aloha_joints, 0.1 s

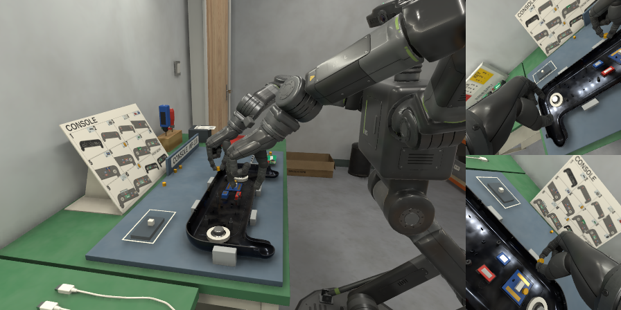R joints 99 13 -99 88 -119 65 -112, 550 49 98, 1 0 -100, 96 28 1, 1, tips 15 35 124, 16 58 126, 7 44 65, -10 43 58, -22 41 52. L joints -9 130 6 128 79 -35 65, 420 310 166, 0 0 -100, -100 1 0, 25, tips 15 -19 125, 15 -74 126, 7 -44 74, -10 -40 66, -21 -39 60. Torso joints 273. Base. Camera 339 879 428, 18 -93 -32, -98 -19 1
[-0.161, 2.274, 0.097, 2.241, 1.378, -0.610, 1.129, 0.26, 0.015, -0.019, 0.125, 0.015, -0.074, 0.126, 0.007, -0.044, 0.074, -0.010, -0.040, 0.066, -0.021, -0.039, 0.060, 1.727, 0.231, -1.733, 1.536, -2.078, 1.126, -1.956, 0.01, 0.015, 0.035, 0.124, 0.016, 0.058, 0.126, 0.007, 0.044, 0.065, -0.010, 0.043, 0.058, -0.022, 0.041, 0.052, 0.273, 0.000, 0.000, 0.000]

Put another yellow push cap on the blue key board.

[-0.162, 2.275, 0.098, 2.240, 1.378, -0.610, 1.129, 0.26, 0.015, -0.020, 0.125, 0.015, -0.075, 0.126, 0.007, -0.043, 0.074, -0.010, -0.040, 0.065, -0.021, -0.039, 0.060, 1.705, 0.243, -1.761, 1.691, -2.156, 1.177, -1.805, 0.00, 0.017, 0.046, 0.121, 0.018, 0.046, 0.122, 0.007, 0.044, 0.064, -0.011, 0.042, 0.057, -0.021, 0.042, 0.051, 0.273, 0.000, 0.000, 0.000]
